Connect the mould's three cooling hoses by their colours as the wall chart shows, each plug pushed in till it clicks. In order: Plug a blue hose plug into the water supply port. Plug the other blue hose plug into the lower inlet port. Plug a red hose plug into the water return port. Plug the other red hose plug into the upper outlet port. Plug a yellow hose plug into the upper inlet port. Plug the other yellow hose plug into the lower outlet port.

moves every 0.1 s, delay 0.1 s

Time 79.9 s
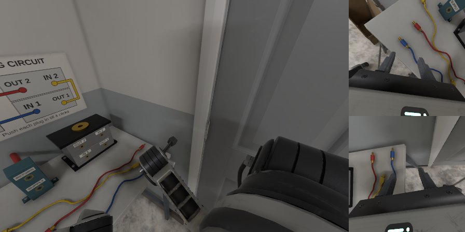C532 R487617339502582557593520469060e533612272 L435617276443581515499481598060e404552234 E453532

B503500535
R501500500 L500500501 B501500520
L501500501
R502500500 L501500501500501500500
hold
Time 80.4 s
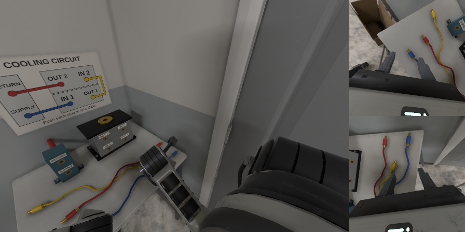C532 R487617339501582557593520469060e534612271 L435617276443581515500481598060e405552236 E453532

L500500500
R499500500500501500500
hold
R500500500
hold
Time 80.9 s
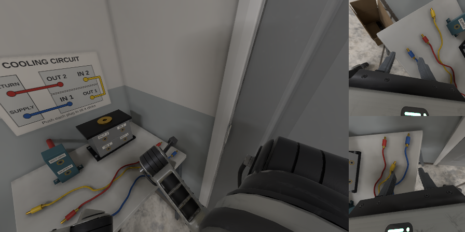C532 R487617339502582557592520468060e534612271 L435617276443581515500481598060e405552236 E453532

hold
E501500
E516502
E544506
E576511
E598514
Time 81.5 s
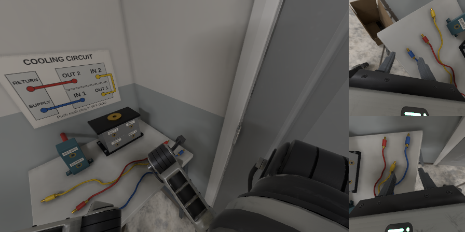C533 R504616340510582556587520454060e540611266 L443616286446581524515481597060e407552251 E462533

E601514
E584511
E552507
hold
hold
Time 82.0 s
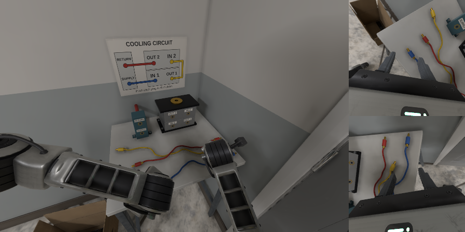C536 R547615330531582548562520424060e552610248 L470615304460581543551481584060e423551285 E484536

hold
hold
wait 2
R506500504500502500474e492500502 L500500502500496500474
R514501509499505500500e486499506 L500501505499491499500
R519501512498507500500e490499512 L499501506498488499500
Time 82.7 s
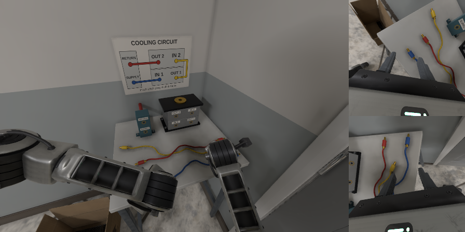C536 R551615331533582546559520422035e549610248 L471615305459581542549481585034e425551286 E485536

R520502513498508500500 L499501507499486499500
R521502514499508500500e495498516 L500502508499485499500
R522502514499508499500 L500503508499486499500
R522503514499508499500 L499503507499486499500
R522503514499508500500 L500503508499486499500
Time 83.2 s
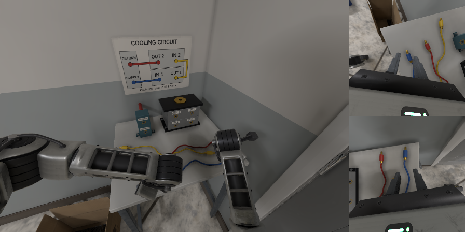C536 R561616337539583539548518414034e547609255 L471616308452583529527483595034e427554286 E485536

R521504514499508500500e497497517 L500505508498486499500
R521505513498508500500e496496517 L499506508498485499500
R520507513498507500500e494495516 L499509508499485499500
R518510513499507499500e491495514 L500512508499487499500
R513516511499505499500e488496508 L500517507499492500500
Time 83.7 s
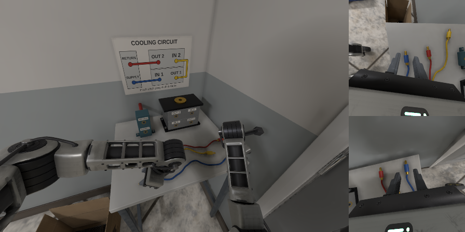C536 R574620346545585529533515407034e544607267 L470620313447584510496486599034e433559286 E485536

R507520508500503500500e487497503 L499521506500496500500
R503523505 L499524504
R500524504 L500523503
R499520503 L500519502
R499515502 L500514502
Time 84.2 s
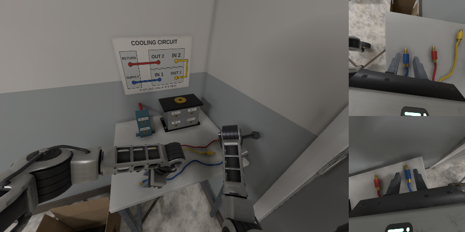C536 R576631349546585527530514406034e541606266 L470632316447584506490486599034e436564285 E485536

R499510501 L500508502
R500506500 L500504501
R500502500 L500502500
hold
hold
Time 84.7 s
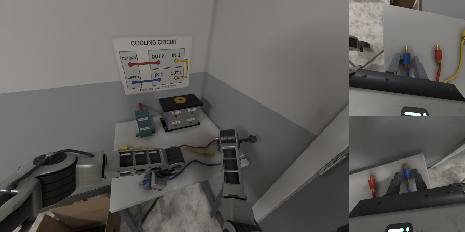C536 R576635350546584527530514406034e541606266 L470635317447584507491486599034e437565285 E485536

R500501500500500500466 L500501500500500500466
R500500500 L500500500
hold
hold
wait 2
R498495500499498499500 L500495501500502500500
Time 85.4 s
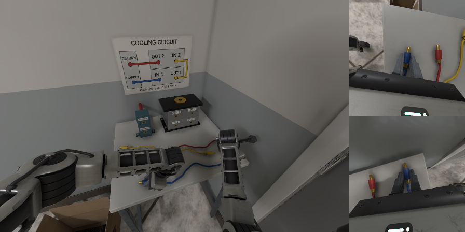C536 R576635350546584527530514406016e541606266 L470635316447584507491486599016e437565284 E485536

R494487501499494498500 L499487502501505500500
R488481502498490496500 L498481505501509499500
R483479503497486495500 L498479508501513499500
R481481504497483494500e504501499 L499481510501515499500
R480485505497482494500 L498485511502515499500
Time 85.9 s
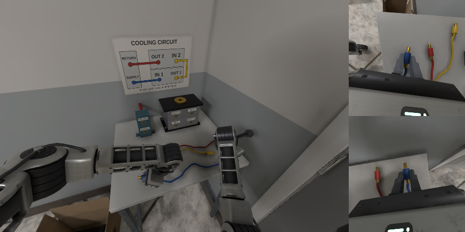C536 R570626351546583532547508412016e541606265 L470626319450585517507485599016e432559286 E485536

R479488506497483494500e508501500 L498488512502515499500
R477491506496483494500e509501502 L499491513502515499500
R477493507496482494500e506501502 L499493513502515499500
R478495507497483494500e503500502 L499494514501515498500
R477496508497483494500e497499501 L499496515501515498500
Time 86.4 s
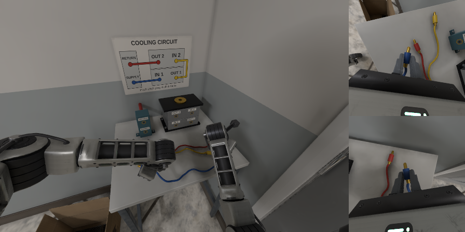C536 R558621354544579542574496433016e544607266 L469621326459585533534481592016e425553286 E485536

R476497510497482494500e495498503 L498497517502515499500
R474498511497482495500 L498498519502515499500
R473500513497483495500 L497499521502515498500
R473501515497483494500 L497501523502515498500
R472502517497483494500e491495510 L496502526502515499500
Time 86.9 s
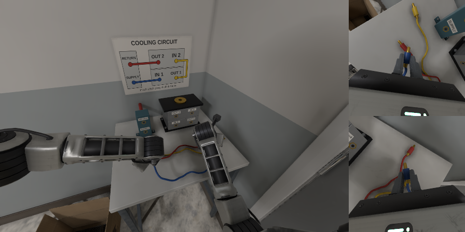C536 R544620360537578551590483461016e542605269 L467620336473585546559477578016e419550285 E485536

R470504519497483494500e486493511 L496504529502515499500
R467506522497482494500 L494506532502515498500
R466507525497482494500 L494508535502515498500
R465508527497483495500 L494509537502515499500
R465508528497483495500e486485523 L495509538502515499500e506503502
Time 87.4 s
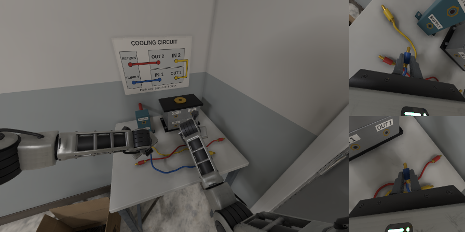C536 R527623372528577557595470494016e537600278 L465623354489583554578474557016e418551284 E485536

R464508529497482494500e482482523 L495509537501515498500e509503503
R466507527497484495500 L495506533501514498500
R471505523497487496500 L496505527502512499500
R478503518498489497500 L498502520502509499500
R485502513499492498500 L499501513501506499500
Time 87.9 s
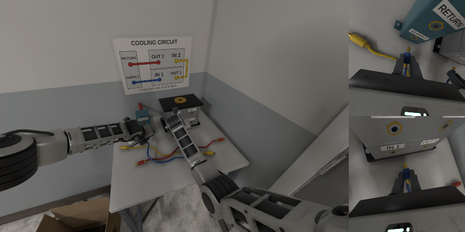C536 R509627387519578559589461523016e529590290 L462627372505582557589471535016e423553285 E485536

R491501508500496499500 L499501508
R495500503 L499501504500502500500
R498500501 L500500501500501500500
hold
hold
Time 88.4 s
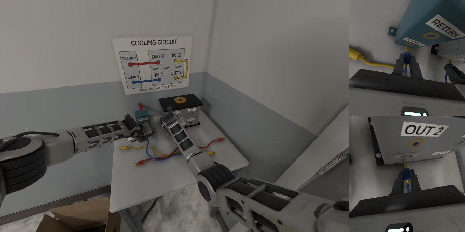C536 R505627390517578560587459528016e528588292 L461627375508582557590470530016e424554285 E485536

hold
hold
hold
R500500500498499499500 L500499502
R500499502498498499500 L500499504
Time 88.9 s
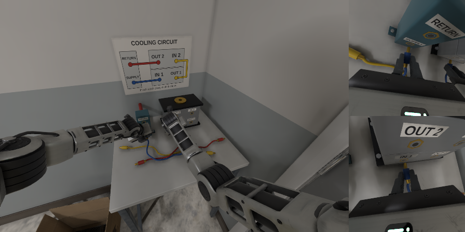C536 R506628390517579559587459529016e528588293 L461627375508582557590470530016e425554286 E485536

R499499505499499500500 L500500505
R498500507 L498500507
R497500509e493490507 L497500509
R497500510e492488508 L497500511
R496501514 L495500515
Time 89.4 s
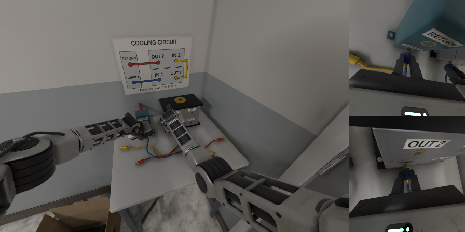C536 R504627394517579558586459530016e526583297 L460627379508582557590470530016e429556287 E485536

R495501518 L494500518
R496501514 L495500515
R498501511 L497500512
R500500502 L499500503
R502500495 L502500496
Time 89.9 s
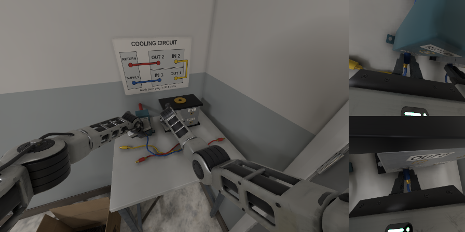C536 R503627396517580558586459530016e525579299 L459627381508583556590470531016e432557287 E485536

R503500494 L502500495
hold
R502500495
L501499496
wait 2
R501500497499501499517 L501500498499500500518
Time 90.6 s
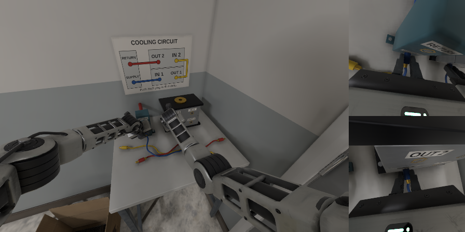C536 R504627395516579559586460530016e525582296 L460627380508581558590470530016e430556286 E485536

R501499498 L500499499
R500494497499504500500 L498494497500496500500
R501488495500509501500 L495488494500492501500
R507485491501513502500 L496485488499488501500
R515486487502516502500 L497485483499485501500
